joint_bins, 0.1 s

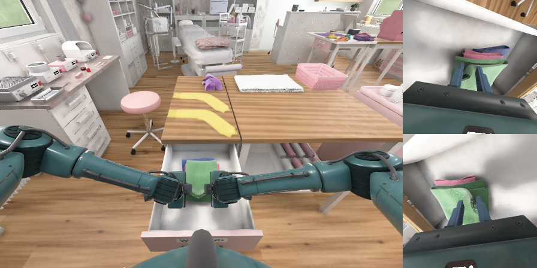R joints 68 26 -107 107 29 -66 7, 448 -44 725, 51 12 -85, -86 -1 -51, 28. L joints 79 26 -121 108 30 -57 19, 446 65 722, 50 -14 -86, 87 2 50, 28. Torso joints 343. Base. Head 0 40. Camera 114 0 1280, 77 0 -64, 0 -100 0

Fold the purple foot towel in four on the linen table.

129 129 128 134 127 124 130 66 130 128 127 134 127 124 132 64 128 128 128 128 128 128
